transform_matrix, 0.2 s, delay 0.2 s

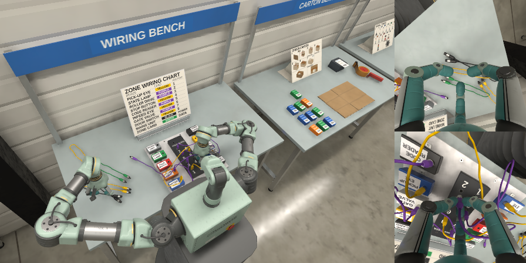R 355 -199 115, -1 -1 -100, 3 100 -1, 8, tips 0 -14 146, 10 6 146, -9 5 146. L 411 346 166, -1 0 -100, 0 100 0, 30, tips 0 22 132, 20 -11 133, -20 -11 133. Base. Camera -242 334 1332, 49 -40 -77, -54 -84 9
right matrix: -1.000 0.029 -0.005 0.355 0.029 1.000 -0.005 -0.199 0.005 -0.005 -1.000 0.115; gripper: 0.008; thumb: 0.000 -0.014 0.146; index: 0.010 0.006 0.146; middle: -0.009 0.005 0.146
left matrix: -1.000 0.001 -0.006 0.411 0.001 1.000 0.001 0.346 0.006 0.001 -1.000 0.166; gripper: 0.030; thumb: 0.000 0.022 0.132; index: 0.020 -0.011 0.133; middle: -0.020 -0.011 0.133
base: 0.000 0.000 0.000

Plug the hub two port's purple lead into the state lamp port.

right matrix: -1.000 0.028 -0.004 0.355 0.028 1.000 -0.005 -0.199 0.004 -0.006 -1.000 0.105; gripper: 0.000; thumb: 0.000 0.003 0.137; index: -0.010 -0.006 0.132; middle: 0.012 -0.008 0.131
left matrix: -1.000 0.001 -0.005 0.411 0.001 1.000 0.000 0.346 0.005 0.000 -1.000 0.166; index: 0.020 -0.011 0.132
